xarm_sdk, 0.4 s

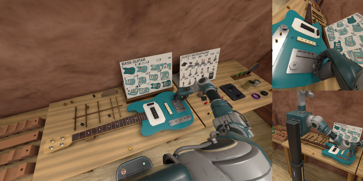R 437 -483 74, 0 1 -100, 44 90 1, 19, tips 15 29 124, 24 64 126, 6 64 126, -10 40 66, -22 39 59. Base. Head -17 53. Camera 126 -28 770, 58 -18 -80, -30 -95 0
arm.set_servo_cartesian([436.7, -483.0, 73.9, 179.5, -0.1, 154.1])
arm.set_gripper_position(172)
arm.move_thumb(14.8, 29.3, 124.2)
arm.move_index(23.9, 63.7, 125.6)
arm.move_middle(6.3, 63.8, 125.6)
arm.move_ring(-9.8, 40.0, 65.8)
arm.move_little(-21.5, 38.7, 59.5)
base.move(0.0, 0.0, 0.0)
head.move(-17.3, 52.8)

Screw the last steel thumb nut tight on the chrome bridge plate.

arm.set_servo_cartesian([435.2, -483.3, 73.8, 179.7, -0.6, 105.8])
arm.set_gripper_position(9)
arm.move_thumb(16.8, 45.1, 119.5)
arm.move_index(22.2, 54.5, 122.5)
arm.move_middle(5.4, 54.9, 121.3)
arm.move_ring(-9.7, 39.9, 60.5)
arm.move_little(-20.0, 39.8, 54.2)
base.move(0.0, -0.1, 0.0)
head.move(-17.4, 52.8)
